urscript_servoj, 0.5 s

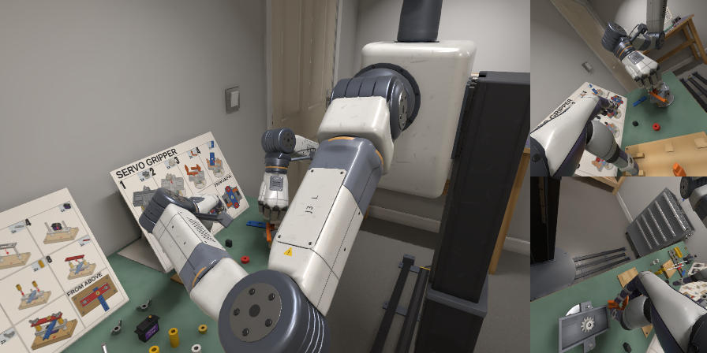R joints 29 13 -57 114 53 -94 -48, 330 46 107, 17 -9 -98, -49 86 -17, 0, tips 15 36 124, 16 57 126, 6 45 63, -10 43 56, -22 42 51. L joints -7 59 -7 117 107 -53 -63, 402 220 160, 13 -38 -91, -29 87 -40, 96, tips 15 12 123, 21 -106 124, 4 -106 125, -13 -107 122, -28 -104 102. Torso joints 827. Base. Camera -71 757 596, 48 -78 -39, -86 -52 -1
servoj([0.5093, 0.2346, -0.9900, 1.9981, 0.9299, -1.6416, -0.8463]) # right
rq_move(255) # right
set_thumb([0.015, 0.036, 0.124]) # right
set_index([0.016, 0.057, 0.126]) # right
set_middle([0.006, 0.045, 0.063]) # right
set_ring([-0.010, 0.043, 0.056]) # right
set_little([-0.022, 0.042, 0.051]) # right
servoj([-0.1290, 1.0312, -0.1176, 2.0350, 1.8742, -0.9319, -1.1041]) # left
rq_move(0) # left
set_thumb([0.015, 0.012, 0.123]) # left
set_index([0.021, -0.106, 0.124]) # left
set_middle([0.004, -0.106, 0.125]) # left
set_ring([-0.013, -0.107, 0.122]) # left
set_little([-0.028, -0.104, 0.102]) # left
set_torso([0.827])
set_base([0.000, 0.000, 0.0000])

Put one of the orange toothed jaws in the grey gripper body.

servoj([0.4832, 0.2531, -0.8715, 1.9731, 1.0185, -1.7154, -0.6325]) # right
set_thumb([0.017, 0.050, 0.119]) # right
set_index([0.019, 0.043, 0.121]) # right
set_base([0.000, 0.000, -0.0001])
